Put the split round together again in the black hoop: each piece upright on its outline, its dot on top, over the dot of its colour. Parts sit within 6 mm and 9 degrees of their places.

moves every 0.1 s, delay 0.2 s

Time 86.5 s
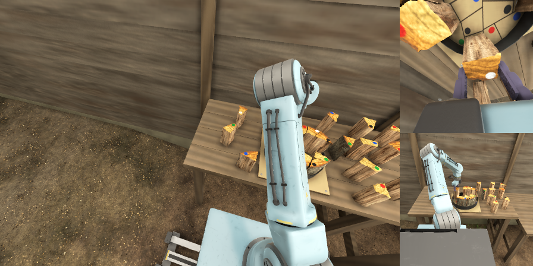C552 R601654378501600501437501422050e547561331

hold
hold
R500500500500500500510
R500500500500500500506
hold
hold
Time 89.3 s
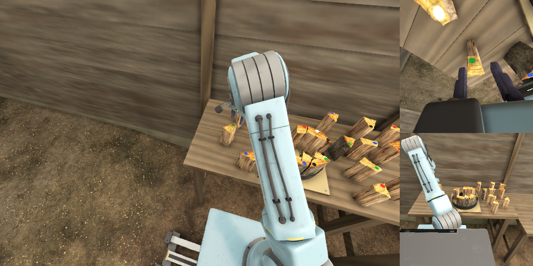C552 R542645386501600500564500423041e528550319

hold
hold
hold
R500506500500499500500
R500513500
R500520500500499501500
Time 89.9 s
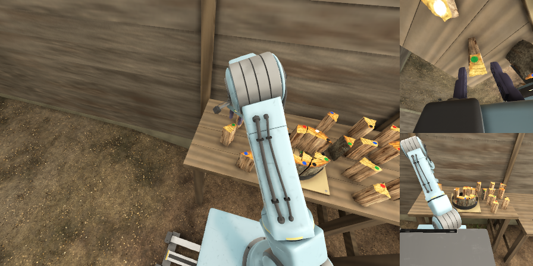C552 R541646386500600500564500423041e528551319

R500521500
R501517499
R501511498
R502505498
hold
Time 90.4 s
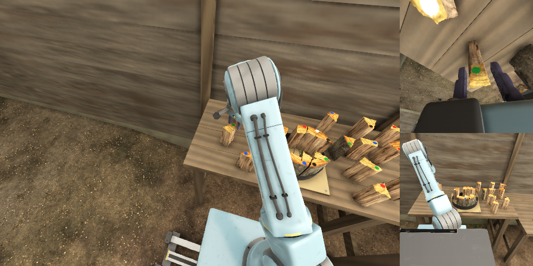C552 R541656386500600500565501424041e528555323

R501501499
R500500500500500500460
R500500500
hold
hold
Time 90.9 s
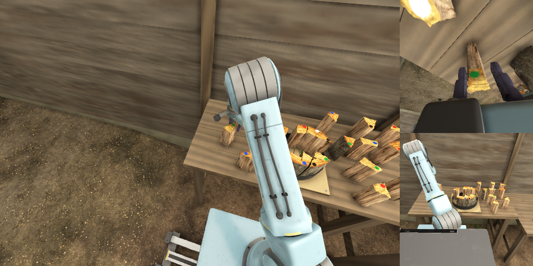C552 R541657386499600501565501424041e528555323

hold
hold
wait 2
R500492500
R501482500
R505467497
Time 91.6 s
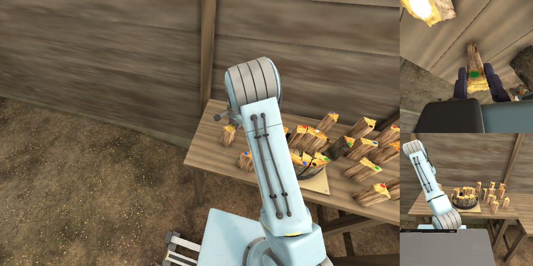C552 R541657386500600500565501424030e528555323

R511455494
R522452489500498500500
R533457485500497500500
R542465480500496500500
R548471477500496500500
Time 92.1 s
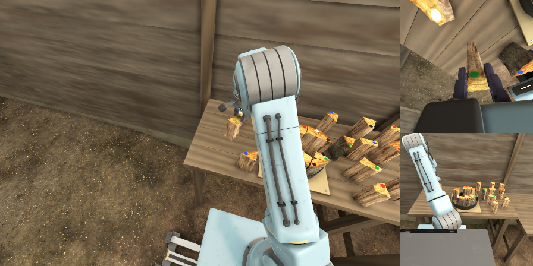C552 R548636382500600501566501425030e535542312

R551479475499496500500
R552485475499495500500
R552489474500495500500
R553492474500495500500e522491488
R554494474500495500500
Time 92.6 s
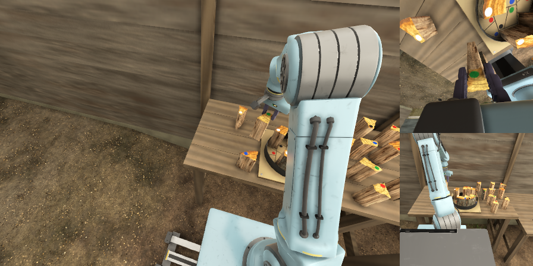C552 R572624370500600500572501430030e547534303

R549497476500496500500
R543498479
R534499483
R522500489
R514500493
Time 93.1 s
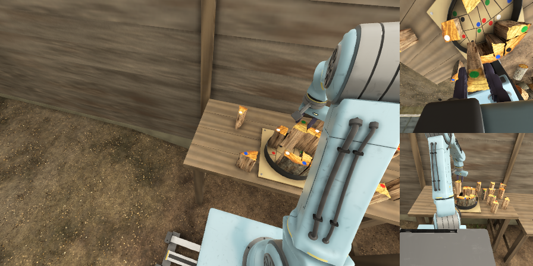C552 R601622355499600501577501436030e560530298

R506499497
R501499500499499500500
hold
hold
hold
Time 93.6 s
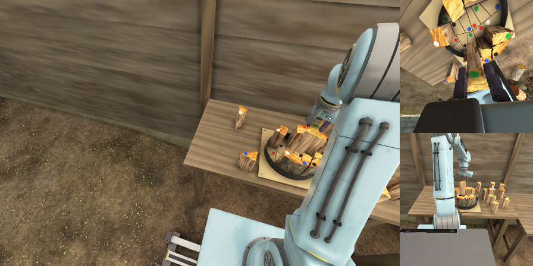C552 R607622352500600500577501436030e562530298

R500502500
R500506500
R500512500
R500518500
R500523500
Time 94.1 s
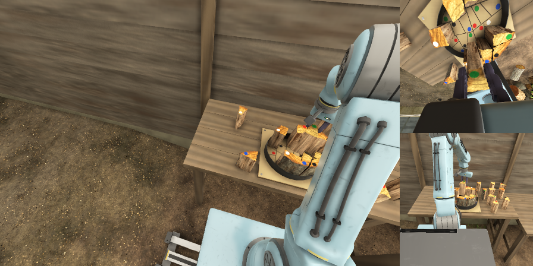C552 R607624353499600500577500437030e562531298

R500526500
R500529500
R500530500
R500530499
R500528499
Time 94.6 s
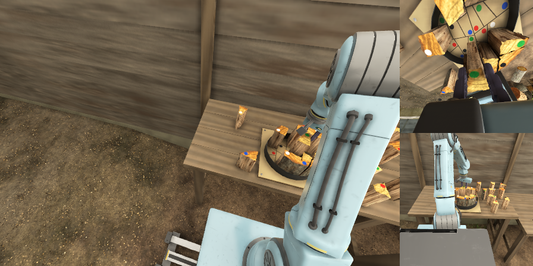C552 R607638353499600500577500437030e564535305

R500524498
R500520497
R500515496
R500510497
R500505499
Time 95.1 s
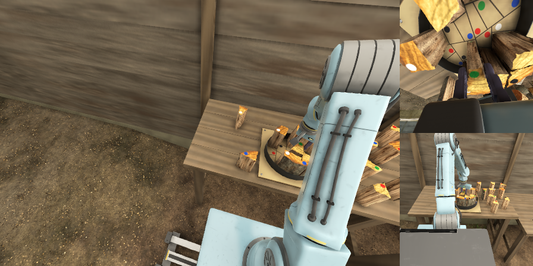C552 R607652352500600500577500437030e568541311

R500503500
hold
hold
R500500500500500500510
R500500500500500500506
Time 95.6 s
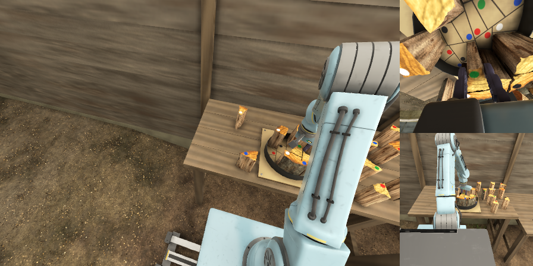C552 R607654351500600500577500437030e569542313

hold
hold
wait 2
R499499500
R498495501
R498484501
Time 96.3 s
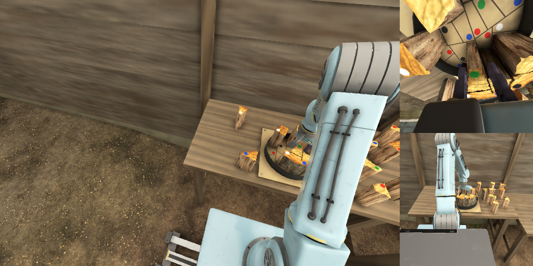C552 R607654351500600500577500437036e569542313

R495475504500499500519
R481476517500493500500e481493495
R465485531500485500536
R457493537500473499500
R458497537500463499500
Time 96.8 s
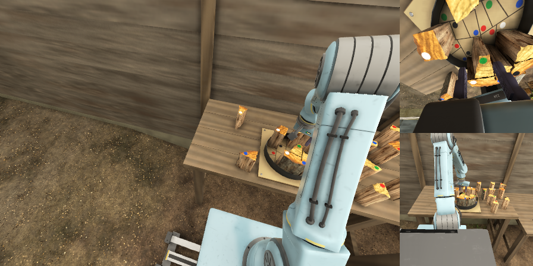C552 R598644359500600500584500446059e561539310

R456499538500457500500
R457501537500457501500
R457501538500457501500
R457502538501457500500
R458502537501460500500
